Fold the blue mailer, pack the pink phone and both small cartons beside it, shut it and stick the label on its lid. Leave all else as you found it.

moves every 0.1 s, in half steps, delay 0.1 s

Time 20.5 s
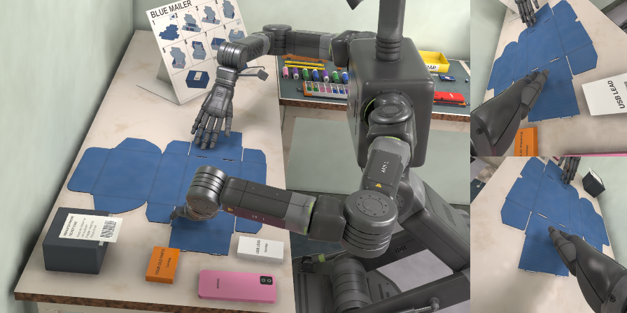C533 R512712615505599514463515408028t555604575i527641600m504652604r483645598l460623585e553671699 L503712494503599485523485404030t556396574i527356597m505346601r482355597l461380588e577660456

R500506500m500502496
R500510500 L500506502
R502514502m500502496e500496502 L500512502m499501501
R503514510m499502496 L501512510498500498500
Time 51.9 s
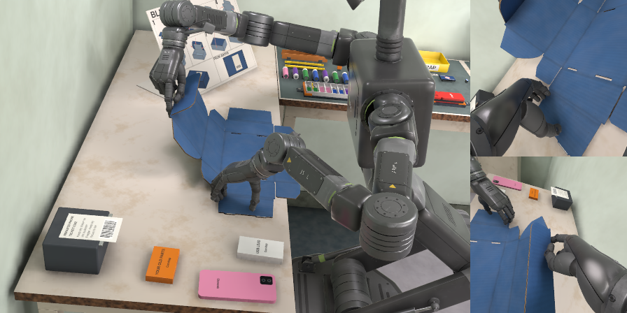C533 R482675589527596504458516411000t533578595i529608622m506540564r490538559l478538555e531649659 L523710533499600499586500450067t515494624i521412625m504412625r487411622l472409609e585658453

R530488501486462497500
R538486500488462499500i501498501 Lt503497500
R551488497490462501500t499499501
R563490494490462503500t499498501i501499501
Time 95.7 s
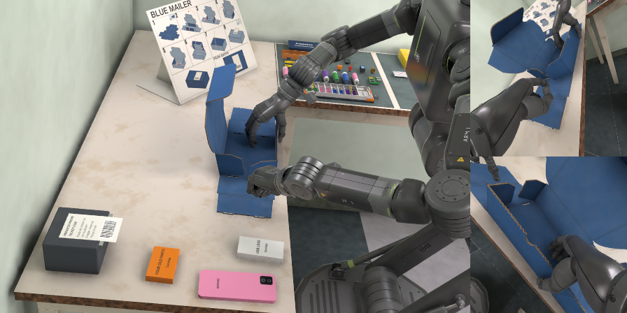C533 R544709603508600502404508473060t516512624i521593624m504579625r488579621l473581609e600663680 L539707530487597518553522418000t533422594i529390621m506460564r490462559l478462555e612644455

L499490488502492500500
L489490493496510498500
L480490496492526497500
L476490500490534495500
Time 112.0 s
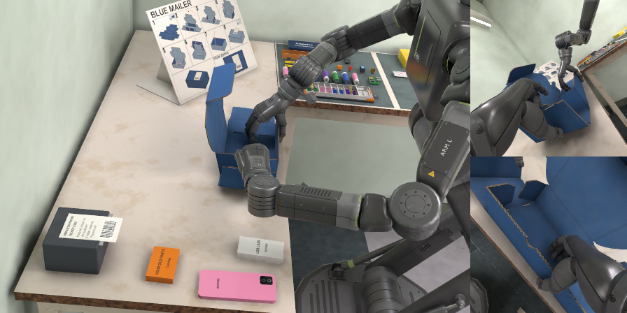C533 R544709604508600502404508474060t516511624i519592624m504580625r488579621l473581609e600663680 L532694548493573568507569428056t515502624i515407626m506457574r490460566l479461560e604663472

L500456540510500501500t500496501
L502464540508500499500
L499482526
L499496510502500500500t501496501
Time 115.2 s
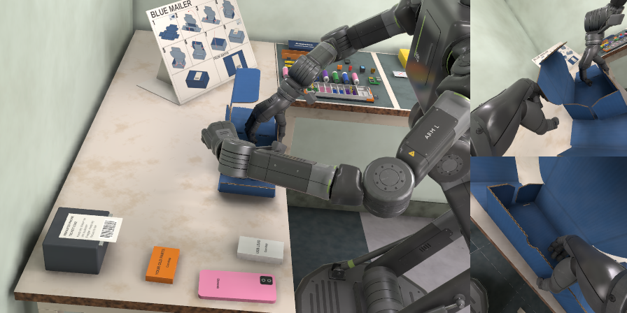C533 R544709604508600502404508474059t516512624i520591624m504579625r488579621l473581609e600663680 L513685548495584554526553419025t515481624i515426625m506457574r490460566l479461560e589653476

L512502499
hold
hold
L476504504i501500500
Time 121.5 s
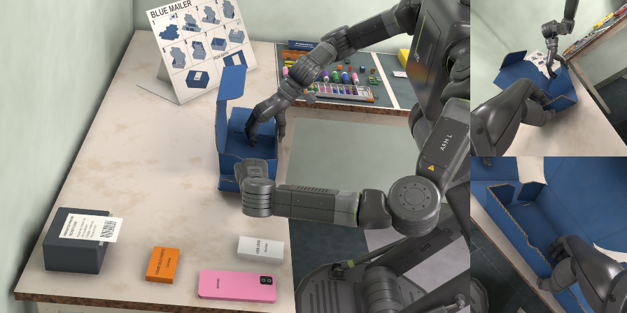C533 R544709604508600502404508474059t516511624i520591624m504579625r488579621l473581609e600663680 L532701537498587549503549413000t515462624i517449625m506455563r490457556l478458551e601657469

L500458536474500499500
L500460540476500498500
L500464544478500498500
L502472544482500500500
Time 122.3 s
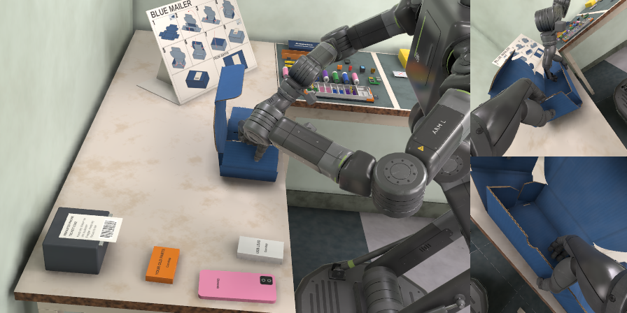C533 R544709604508600502404508474059t516512624i519592624m504579625r488579621l473581609e600663680 L533687552499598520503520402000t514462624i517450625m506455563r490457556l478458551e590646470

L497506508496500500500t504481493i503518492
L496518476506500499500e516500485
L494526455510500499500
L495530451512500499500
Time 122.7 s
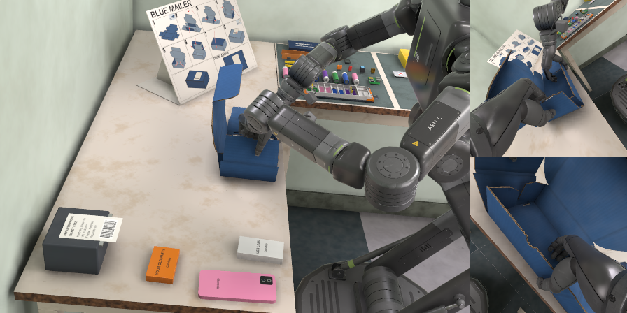C533 R544709604508600502404508474059t516512624i520592624m504579625r488579621l473581609e600663680 L533686553499599516503516401000t515462624i518449625m506455563r490457556l478458551e588645471

L496530457512500499500
L497528466510500499500
L498518480
Lt503483493i502520490
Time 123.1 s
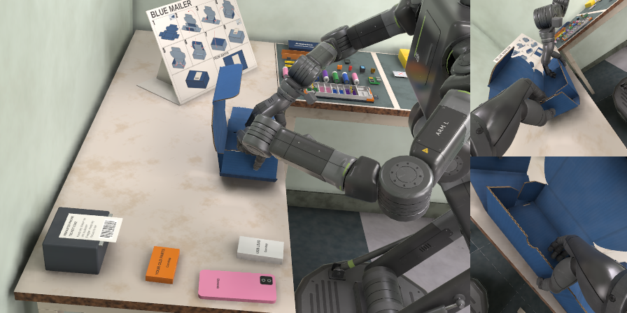C533 R544709604508600502404508474059t516512624i520591624m504579625r488579621l473581609e600663680 L532691545498597524503524403000t515461624i518449626m506455562r490457556l478458551e594647467

hold
hold
R516532504 L498506498504502498500t503487495i502515494
R520532502 L496508498508502499500t501496498i501505498
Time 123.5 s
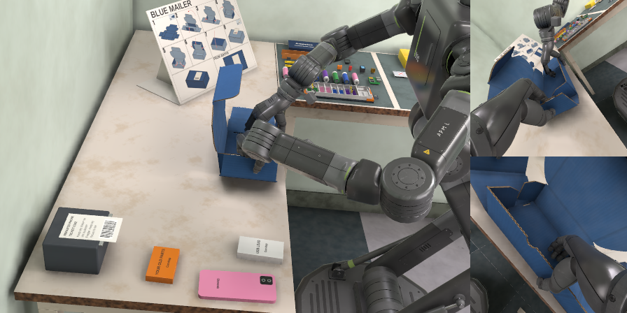C533 R544709604508600502404508474059t516512624i520591624m504579625r488579621l473581609e600663680 L532692544499597524503524403000t515461624i517449625m506455563r490457556l478458551e594647467

L496508498508502499500t500501500i500499500
L498506500508504501500
L498506500508504501500t499501500i499498500
L498506500508502499500t500501500i500498500
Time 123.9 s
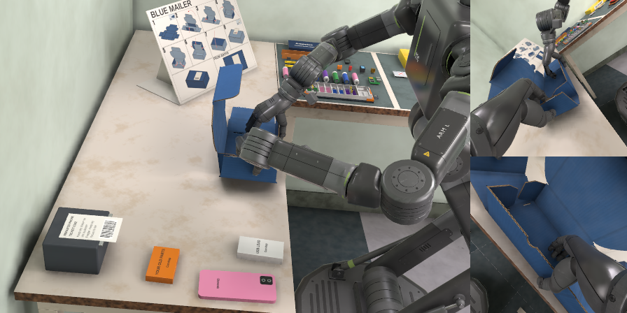C533 R545709604508600502404508474059t516513624i519593624m504581625r488579621l473581609e600663680 L532693543499595530501530405000t516463624i518447626m506455563r490457556l478458551e595649467

L498504500508502499500t500505500i499493500m500501502r500501501l500501501
L498506500508502501500t499512500i498487500m500499504r500501502
L498506500508502501500t500518500i498483500m500500505r500502506l501502505
L498506500510502499500t499519500i498481500m500503506r500501504l501501503
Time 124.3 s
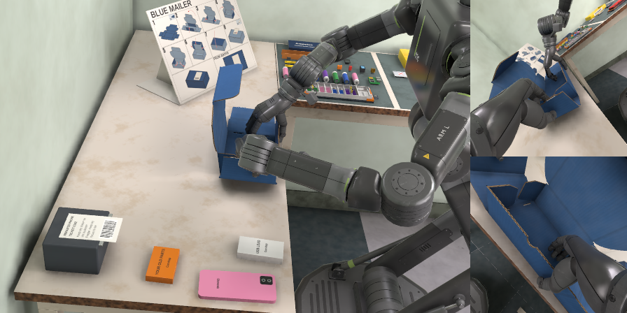C533 R545709604508600502404508474059t516513624i519593624m504581625r488579621l473581609e600663680 L532693543500593536500536407005t515468624i517441625m506455565r490458557l478459552e596651468

L498506500512502499500t500518500i499482500m500502506r500501507l500501503
L498510498512500499500t500517500i499482500m500500505l500501504
L498512500514498501500t501517500i500482500m500499504r500501504
L500514504514496501500t501515501i500482500r500500502l501500503
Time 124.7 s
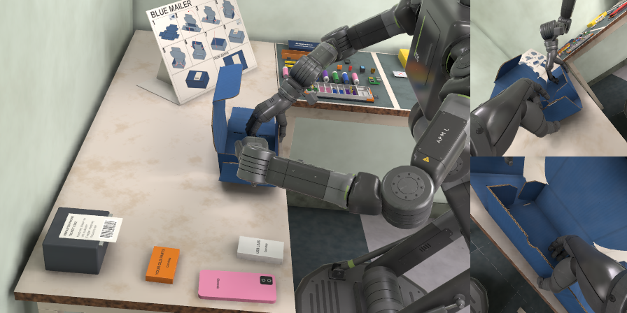C533 R545709604508600502404508474059t516513624i519593624m504581625r488579621l473581609e600663680 L532694543501590543499543410039t515491624i515417626m506457572r490459564l478461556e597653469

L500514504514496499500t500513499i500487499
L500512502514496499500t500507500i500493499r500500501
L498512502514496499500l500500501
L498514504514498499500
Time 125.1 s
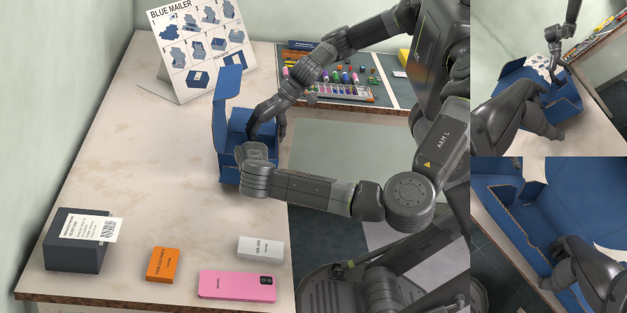C533 R545709604508600502404508474059t516513624i519593624m504581625r488579621l473581609e600663680 L532696544499585553501553415065t515508624i515400626m506456574r490459566l479461559e599657470

L498512504514498499500e505512507
L500512502516496500500
L500512502516496502500
L500512504514496501500
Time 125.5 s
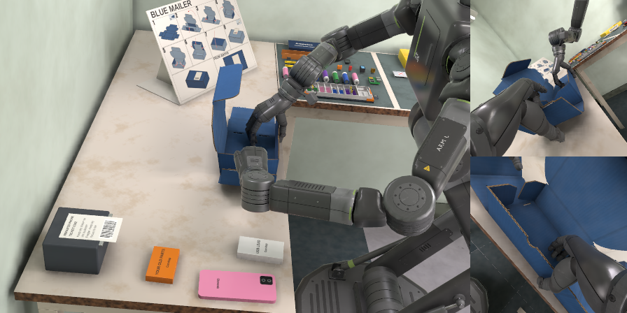C533 R545709604508600502404508474059t516513624i519593624m504581625r488579621l473581609e600663680 L532698545498579562503562421067t515509624i515398625m506456574r490460566l479461560e600660472

L499510510514498499500
L501510514514498499500
L498510516514498501500
L500510518512500501500
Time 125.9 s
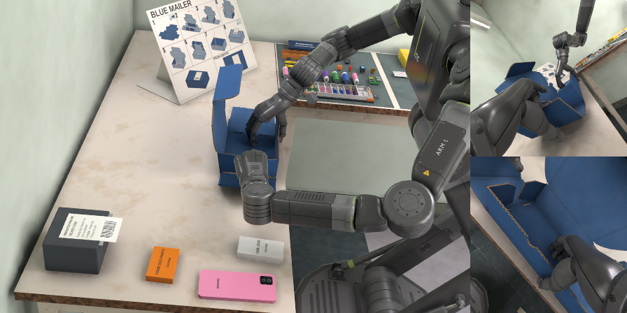C533 R545709604508600502404508474059t516513624i519593624m504581625r488579621l473581609e600663680 L532699547496571570504570429067t515509624i515398625m506456574r490460566l479461560e602665474

L500504522512500499500
L501496528510500499500
L502484536506500501500t500494502
L503470547504500500500t501490503
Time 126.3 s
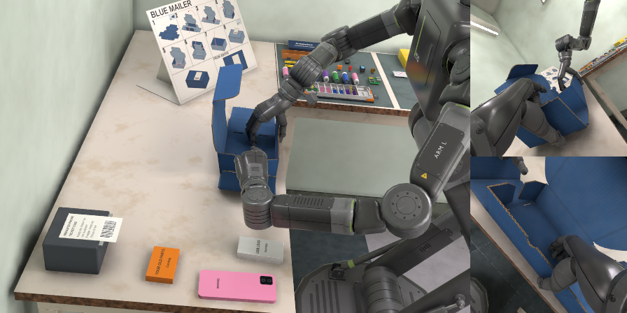C533 R545709604508600502404508474059t516513624i519593624m504581625r488579621l473581609e600663680 L532699550495566575505575434075t514517621i515398625m506456574r490459565l479461560e602668477

L505466555t501484506r500501502e494498501
L504468559t502478508
L504480563t503476508
L504490561t503473508
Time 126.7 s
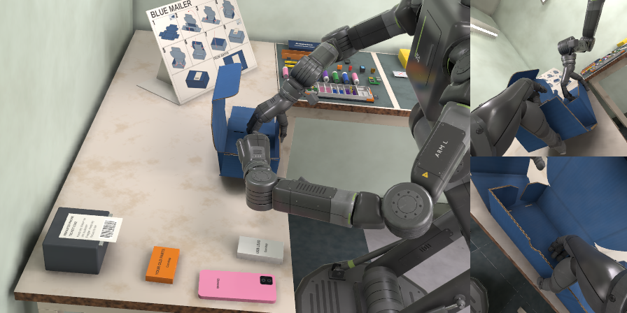C533 R545709603508600502404508474058t515513624i519591624m504580625r488579621l473581609e600663680 L532691557493566575504575434081t513523619i515398625m506456574r490459565l479461560e601666476

L506504545t503471508r500502504
L503516528t503472507r500503505
Lt502476505
Lr500503507
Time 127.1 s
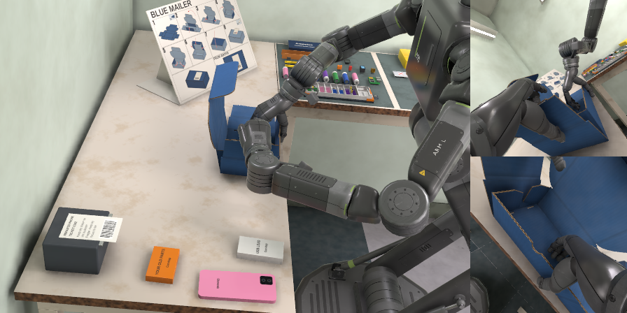C533 R546709604508600502404508474056t516513624i519588624m504580625r488579621l473581609e600663680 L532686564493566574503575434062t516504625i515398625m506456574r490458562l478460559e600666477

Lt499508499r500501505
Lt498513497i500501500
L500500500504500496500t498514497i500506500r500501500
L499488492504500496500t499509498i500511501r500500499
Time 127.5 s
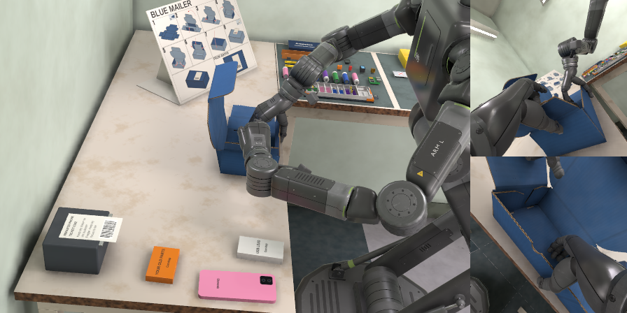C533 R545709604508600502404508474056t516513624i519588624m504580625r488579621l473581609e600663680 L533688565494565576504576435057t516499626i515398625m506456574r490460567l478461559e600667479

L498478482506502499500i500513500
L496476476508502499500i500512500
L496480463508500499500i500510500
L495490451508500501500t500493502i500502501r500500499
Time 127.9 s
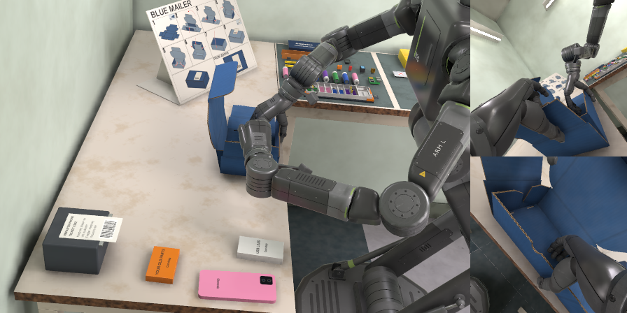C533 R545709604508600502404508474056t516513624i519588624m504579625r488579621l473581609e600663680 L533684562495562579504579438060t515509624i515413625m506456574r490460566l478461560e601667477

L494498443506500501500t500490502i500502500m500500498r500500498l501500498
L494504439506500501500t500486502i501506500m500500497r500500497
L492506437t500489500i501508499m500500497r500500497l500500497
L492510437t500490499i500508499m500500497l500499498
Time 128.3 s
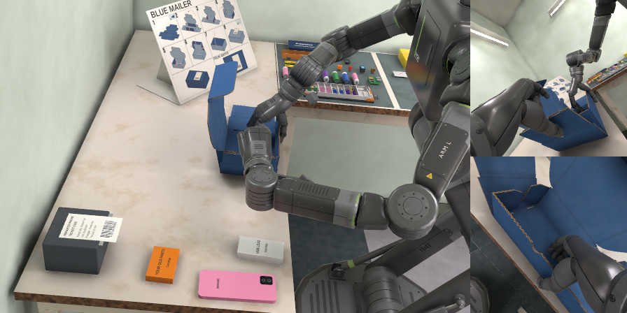C533 R545709604508600502404509474055t516513624i519588624m504579625r488579621l473581609e600663680 L532682550494558581503582442047t515500626i515418626m506456573r490460565l479461558e604666474

L492508437494500497500t500490499i500509499r500499498
L492508437488500497500t501489499i501510499m500500498l500499499
L492504441484500498500t500505499i500493500m500500504r500500504l500501503
L493504447484500500500t500502499i499490501r500501504
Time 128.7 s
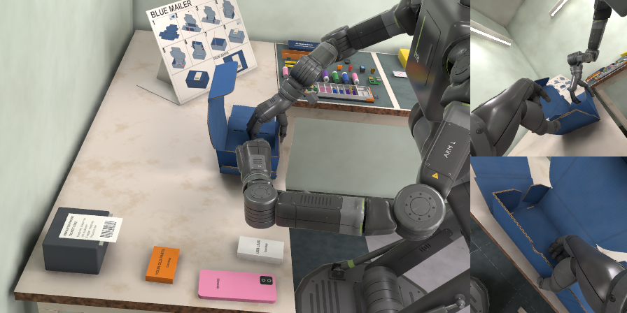C533 R545709604508600502404509474055t516513624i519588624m504579625r488579621l473581609e600663680 L531683536495560580504580440028t515486625i516430625m506456570r490459562l478460556e604663471

L494504463488500499500t500499500i499491501r500500502l500500502
L496502483t500497500i500497500r500500501l501500501
Li500499500
L498504502
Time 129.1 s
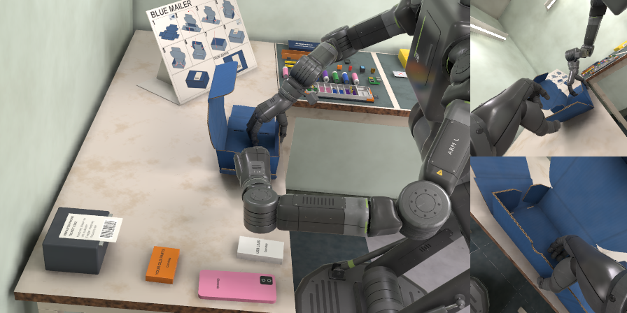C533 R545709604508600502404509474055t516513624i519588624m504579625r488579621l473581609e600663680 L530683528495567574505574433033t516487625i515421626m506456574r490460565l478461559e604659468

hold
L501516494500498500500
L504536484502494500500
L506550477504490500500
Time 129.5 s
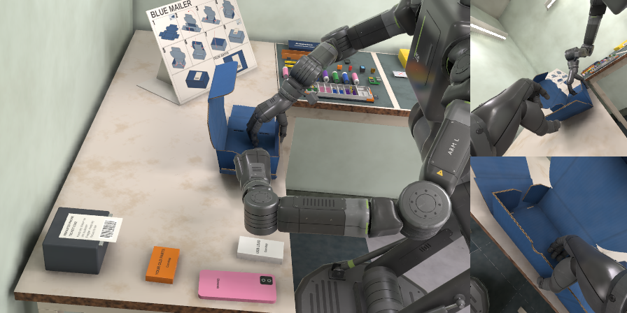C533 R545709604508600502404509474055t516513624i519588624m504579625r488579621l473581609e600663680 L530685527494567574505574433034t516487625i515420626m506456574r490460566l479461559e605659468

L507554473504490500500
L507552487504492500500
L505542511502494500500e512528519
L503534530e508526521
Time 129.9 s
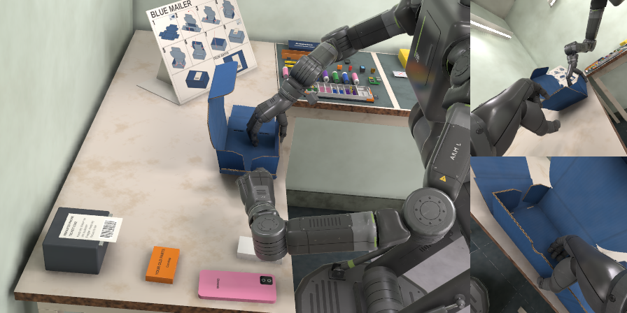C533 R545709604508600502404509474055t516513624i519588624m504579625r488579621l473581609e600663680 L532696523489564576509577436034t516487625i515420626m506456574r490460566l479461559e608663469

L502528542500500500500
L502520544504500500500
L502510544506500501500
L502502544508500501500
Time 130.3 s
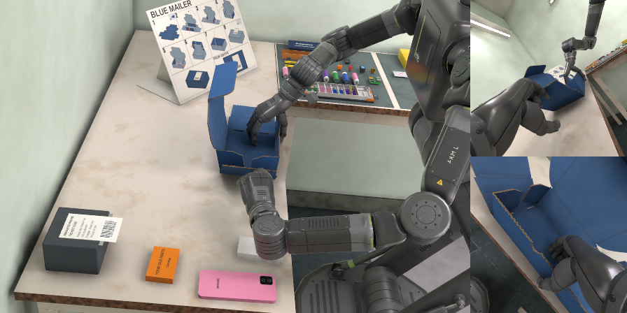C533 R545709604508600502404509474055t516513624i519588624m504579625r488579621l473581609e600663680 L533700532488563577510578438034t516487625i515420626m506456574r490460566l479461559e610669473

L502498542508500501500
L502494542506500501500
L500490542506500501500
L500490542e501506506
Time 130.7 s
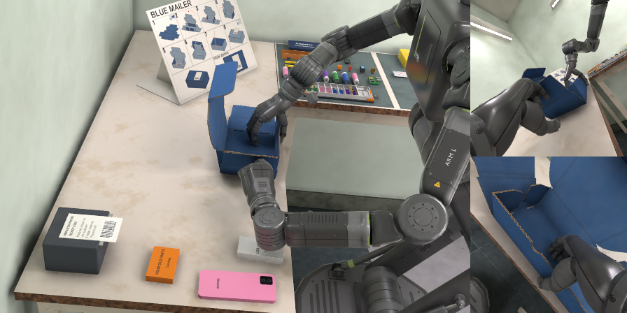C533 R545709604508600502404509474055t516513624i519588624m504579625r488579621l473581609e600663680 L534699541488559580509581442034t516487625i515420626m506456574r490460566l479461559e610672477

L502492542e500504502
L502492542498500500500e500502502
L502496544494500499500i500499500
L502500544490500499500
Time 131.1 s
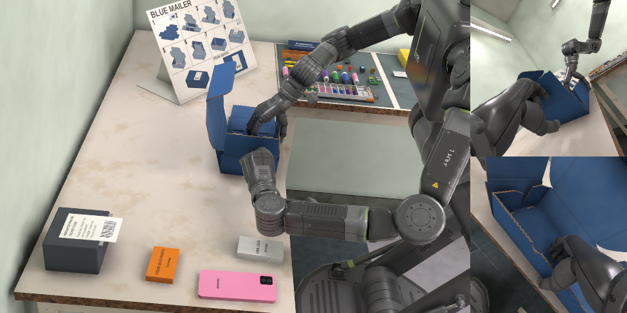C533 R545709604508600502404509474055t516513624i519588624m504579625r488579621l473581609e600663680 L534696550488559580509581442034t516487625i515420626m506456574r490460566l479461559e610673478

L502502544486500499500
L500504538482502498500
L499506530478506498500
L497510526472510495500i500497500
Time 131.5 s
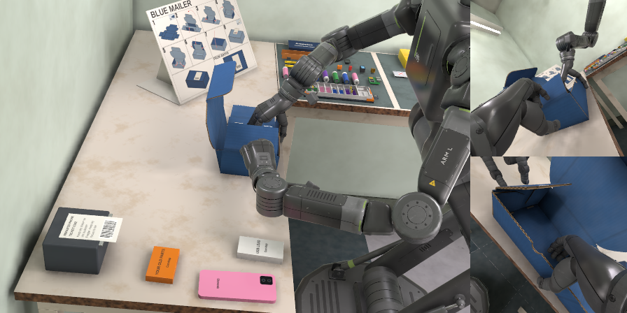C533 R545709604508600502404509474055t516513624i519588624m504579625r488579621l473581609e600663680 L535696558489567573509574434033t515487625i515422625m506456574r490460566l479461559e609672478

L496512522466512495500i500498500
L496512516466510497500
L497512512472508497500
L497512508482504498500
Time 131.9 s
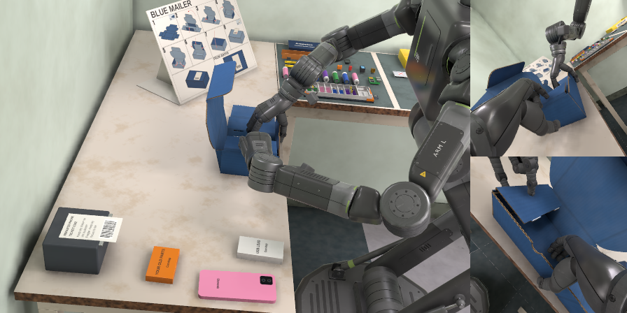C533 R545709604508600502404509474055t516513624i519588624m504579625r488579621l473581609e600663680 L534697561496582558505558419035t515487625i515418625m506456574r490460566l479461559e601667477

L500510504490502499500i501502501
hold
Li501503500
Li501504500
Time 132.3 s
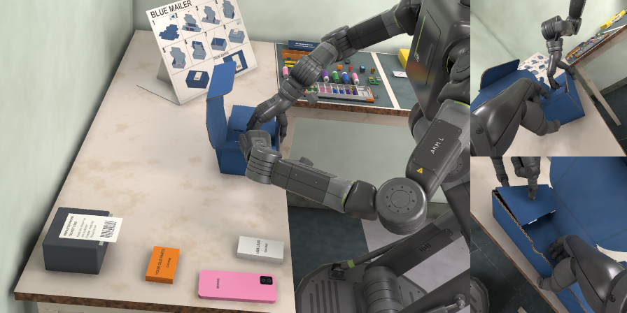C533 R545709604508600502404509474055t516513624i519588624m504579625r488579621l473581609e600663680 L534698562497585553504553415035t515487625i515417626m506456574r490460566l479461559e599665477

hold
L498508498i501504500
Li501505500
Li500505500
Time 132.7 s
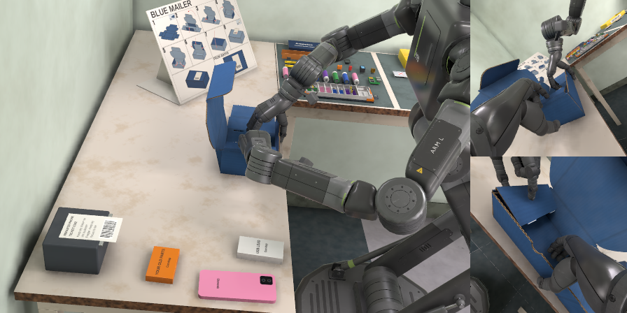C533 R545709604508600502404509474055t516513624i519588624m504579625r488579621l473581609e600663680 L534698562497585553504553415035t515487625i515418625m506456574r490460566l479461559e599665477

Li500505500
hold
Li501505500
hold
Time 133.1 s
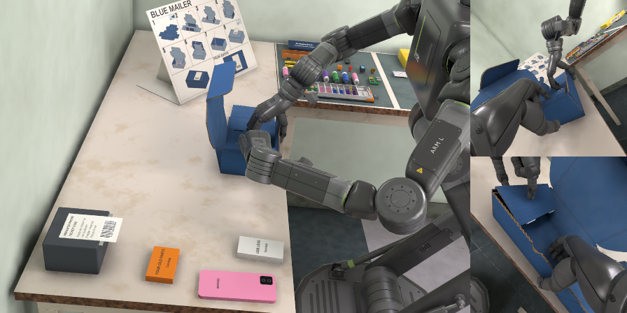C533 R545709604508600502404509474055t516513624i519588624m504579625r488579621l473581609e600663680 L534698562497585553504553415034t515487625i515419625m506456574r490460566l479461559e599665477

L499506494e496492496
L497506488498502500500
L496508481496502500500
L496508480
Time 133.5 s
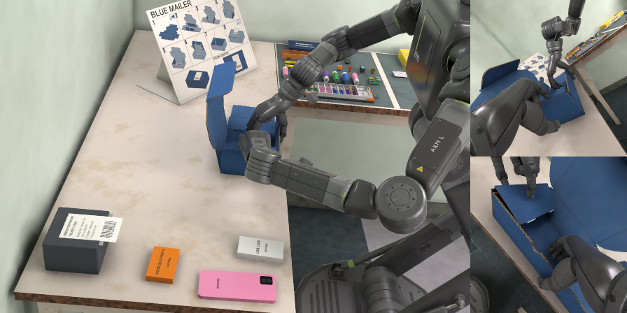C533 R545709604508600502404509474055t516513624i519588624m504579625r488579621l473581609e600663680 L534698561497585553503553415035t515487625i515417626m506456574r490460566l479461559e598663476

L496510478496502498500
L494512475494502497500i500510500
L494516477i501513499
L496522481i501516499
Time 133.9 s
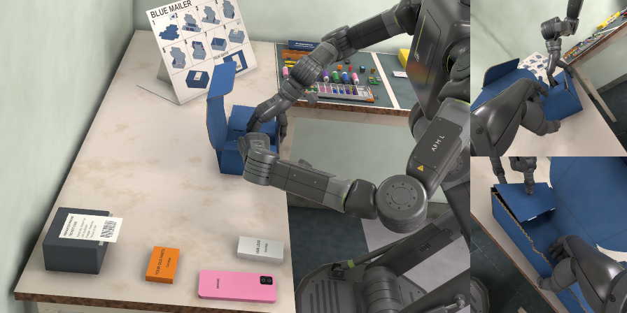C533 R545709604508600502404508474056t516513624i520588624m504580625r488579621l473581609e600663680 L534698558499586551503551414039t515487625i515411625m506456574r490460566l479461559e598662476

L496522483i501520499
Li501524499
L497518490496498500500i501527499
Li501529498
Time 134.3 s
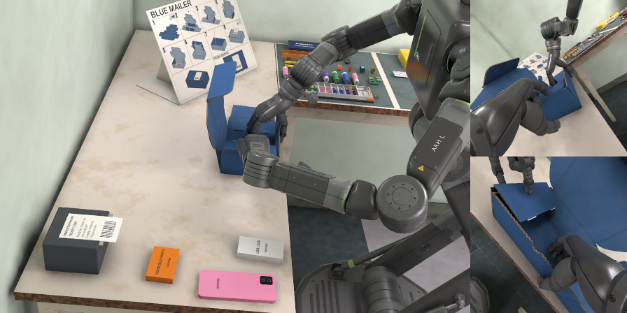C533 R545709604508600502404508474056t516513624i520588624m504580625r488579621l473581609e600663680 L534699557499586552502552414040t515487625i515408625m506456574r490460566l479461559e598663476

L497518488i501531498
Li502532497
Li502534496
Li503535496
Li503536495
Li503537494
Li503538494
Li504538493
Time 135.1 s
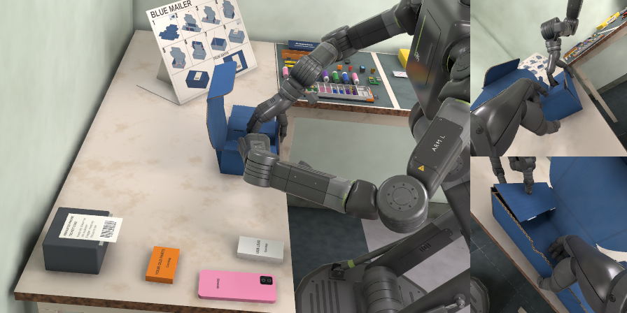C533 R546709604508600502404508474056t516513624i520588624m504580625r488579621l473581609e600663680 L534698558498585552502552415038t515487625i514412625m506456574r490460566l479461559e598663476

Li504538493
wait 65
L496522481
L495516487
L497508494
L498502498
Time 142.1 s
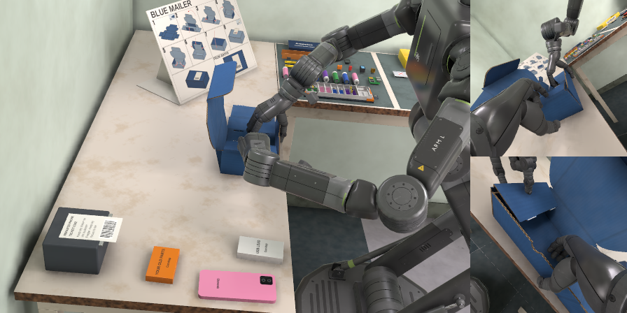C533 R546709604508600502404509474056t516513624i520588624m504580625r488579621l473581609e600663680 L534698558498585552502552415036t515487625i515415625m506456574r490460566l479461559e598663476

L498500498
L498498498
L499498494i503519495
L499504486i502512497
